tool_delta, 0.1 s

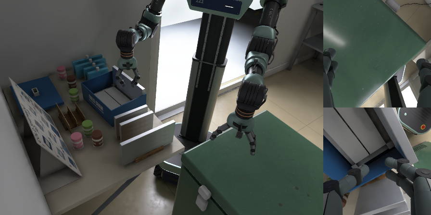R -111 780 1054, 2 100 -5, 98 -1 20, 26, tips 0 -22 145, 12 21 146, -12 21 146. L 310 720 641, 0 100 0, -93 0 35, 126, tips 0 75 145, 12 -74 147, -12 -74 147. Base. Camera 1806, 4 66 75, 100 -7 0

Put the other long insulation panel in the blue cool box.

R501498501500500500501t500501500i500500500m500500500 L500502500500500500500 B500507513
